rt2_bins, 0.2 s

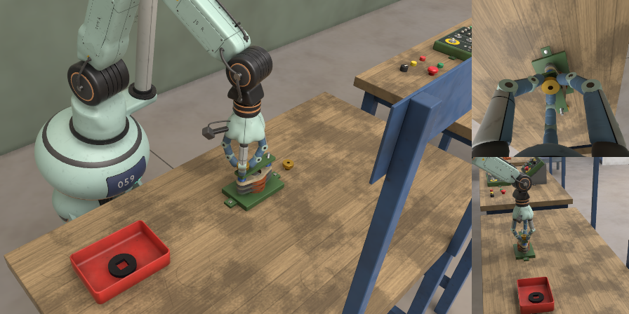R 416 45 106, 0 0 -100, -57 82 0, 25, tips 0 -20 146, 18 10 146, -18 11 146. Base. Camera 911 -649 791, -47 63 -61, 78 62 5

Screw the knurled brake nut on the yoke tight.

0 128 128 128 128 128 46 237 128 128 128 127 128 128 128 128 128 128 128 128
